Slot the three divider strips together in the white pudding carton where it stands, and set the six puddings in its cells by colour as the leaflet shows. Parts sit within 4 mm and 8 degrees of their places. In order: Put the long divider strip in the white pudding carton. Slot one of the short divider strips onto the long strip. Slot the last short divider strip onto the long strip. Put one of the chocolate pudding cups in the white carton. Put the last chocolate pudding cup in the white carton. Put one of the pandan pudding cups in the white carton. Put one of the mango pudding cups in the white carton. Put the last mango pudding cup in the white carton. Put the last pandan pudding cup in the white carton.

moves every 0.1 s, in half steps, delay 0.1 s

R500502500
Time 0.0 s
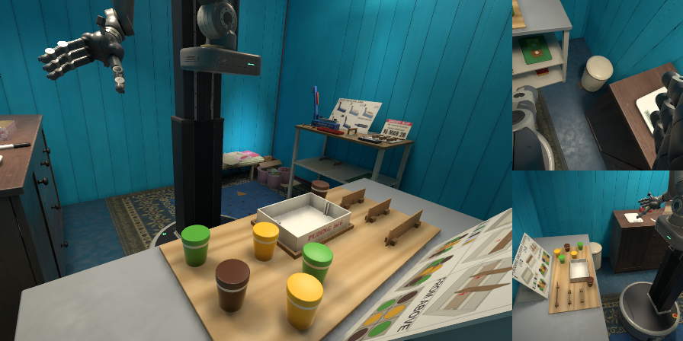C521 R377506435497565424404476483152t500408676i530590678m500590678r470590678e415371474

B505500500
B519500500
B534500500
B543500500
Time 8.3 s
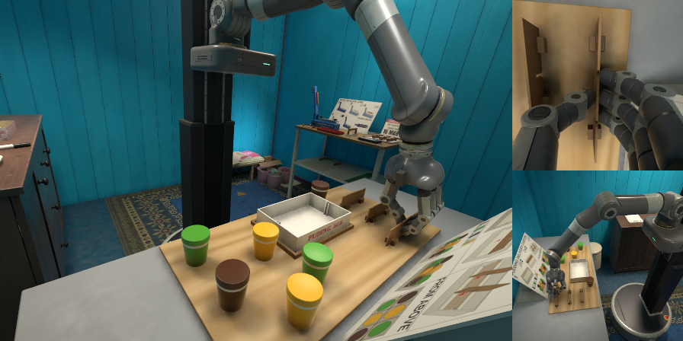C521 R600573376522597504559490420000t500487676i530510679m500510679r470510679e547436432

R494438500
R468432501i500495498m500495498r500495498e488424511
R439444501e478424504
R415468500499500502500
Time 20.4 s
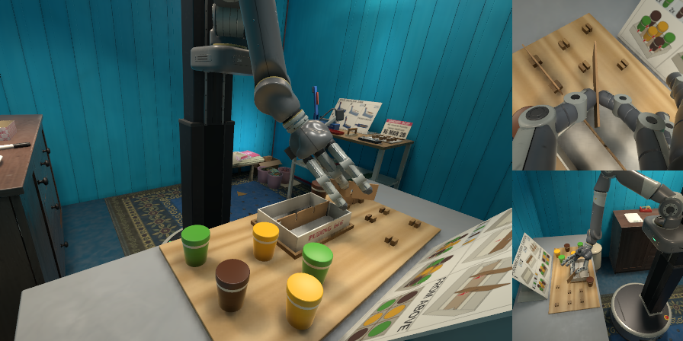C521 R557554387568571484486491401000t500487675i530595676m500509677r470594676e481412405

R448502491499538502500e524478511
R450502492499538502500e524480511
R450500494499538502500e523482513
R450500494499538502500e522484511
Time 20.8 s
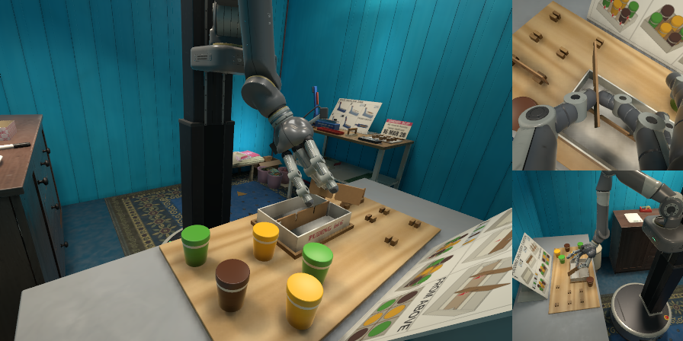C521 R545554385560572466459491409000t500487675i530595676m500509677r470594676e486408407

R450500492499540502500e521488508
R453502490501538502500e519490508
R452504492501538502500e519492508
R452508492499538502500e519498506
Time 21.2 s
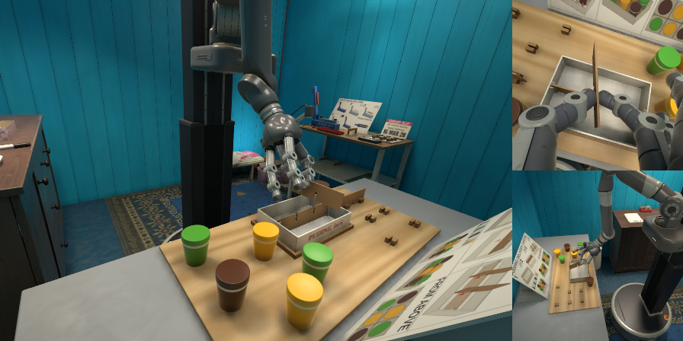C521 R533554382547574451435491425000t500487675i530595676m500509677r470594676e489406408

R454518493499538502500e519510499
R462524495501532502500
R478516496
R494506498500506500500
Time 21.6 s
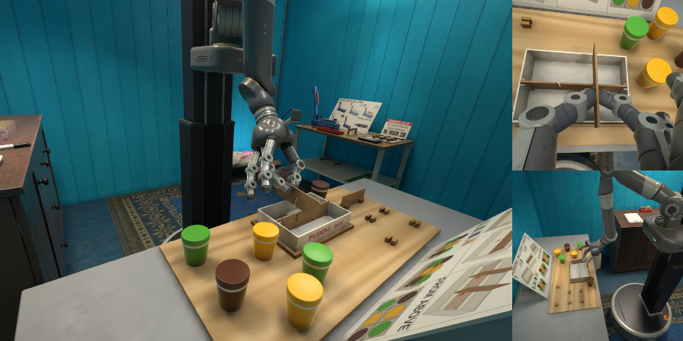C521 R524557381532574442418490443000t500487675i530595676m500509677r470594676e493409408

hold
hold
hold
R502512501
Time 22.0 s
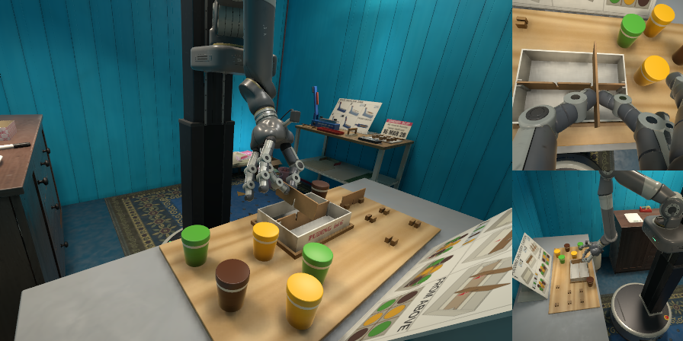C521 R524557381531574441418490444000t500487675i530595676m500509677r470594676e493409408

R504520501501502498500
R507520496
R509514490
R510510488498500499500
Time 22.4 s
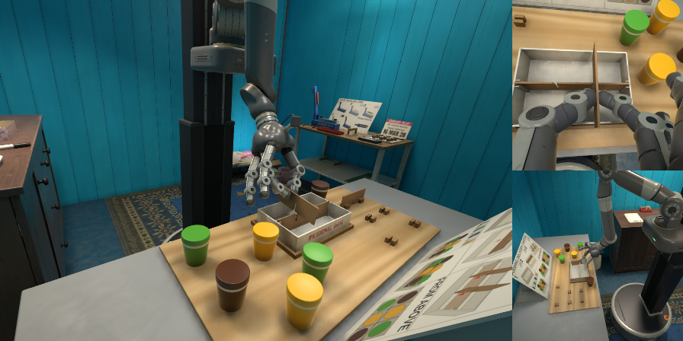C521 R525560380532574441417491445000t500487675i530595676m500509677r470594676e494412407

R507512490
R504518495497500497500e494518492
R500524500495500494500e491530487
R496530505493500494500e496540486
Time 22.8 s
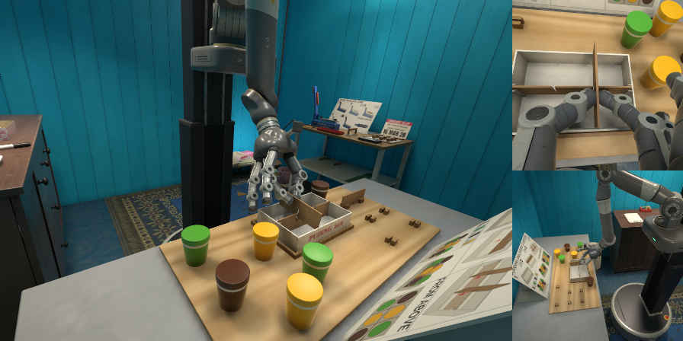C521 R526563379533573440417492445000t500487675i530595676m500509677r470594676e495416406

R496534505493500496500e500544485
R497536503495500496500
R498534499
R500522500
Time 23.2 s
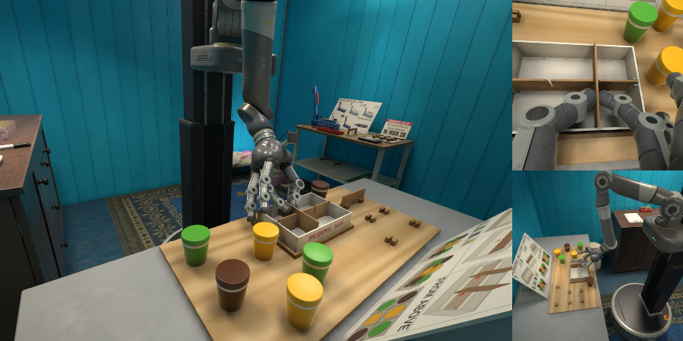C521 R525570379535569437417492445000t500487675i530595676m500509677r470594676e495426402

R500508500
hold
hold
Rt500505498m500493497
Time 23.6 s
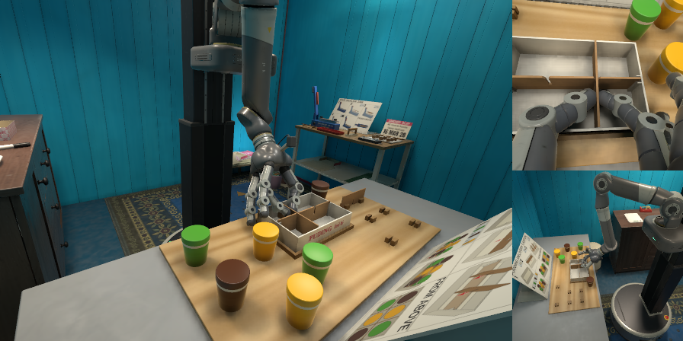C521 R525572379535569437417492445000t500487675i530595676m500509677r470594676e495429402

Rt500502499m500498499
Rt500499500m500501500
Rt500498500m500502500
Rt500496500m500503500
Rt500496500m500503500
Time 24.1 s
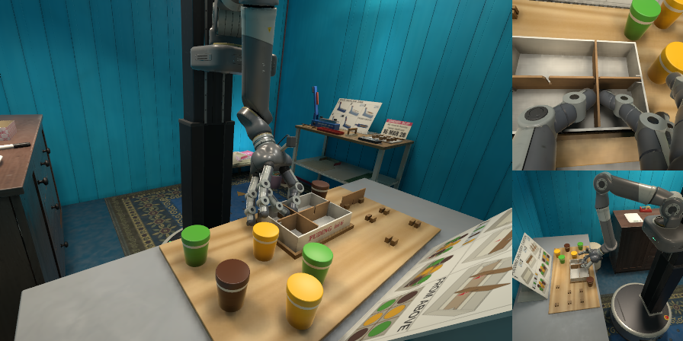C521 R525572379535569437417492445002t500486675i530595676m500511677r470594676e495429402

Ri500504498m500504500r500504498
Ri500516492m500504500r500516492
R500496500t500499500i500517491r500520489
R503462503500498500500t500499501i500516490m500502501r500519488
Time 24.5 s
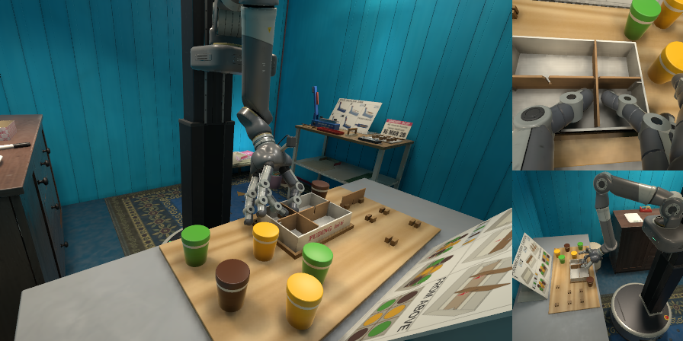C521 R525572379535569437417492445010t500482675i530605672m500515677r470604672e495429402

R509430505502492501500t500497501i500513490m500503501r500513490e489414522
R519428512505480504500i500512490r500510492e483404528
R530444519507470506500t500498500i500509493r500507494e483416528
R537466521506464508500e488436526
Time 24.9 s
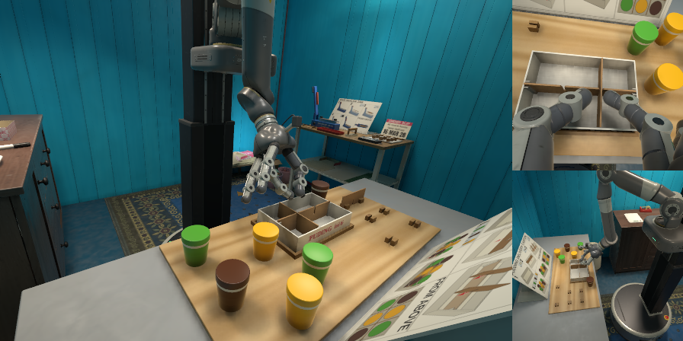C521 R528558381540571442423492437015t500480676i530621660m500518678r470622660e494415406

R541486523506462508500e491456518
R541498524508462509500r500501499
R539502522508462509500
R539506524506462508500
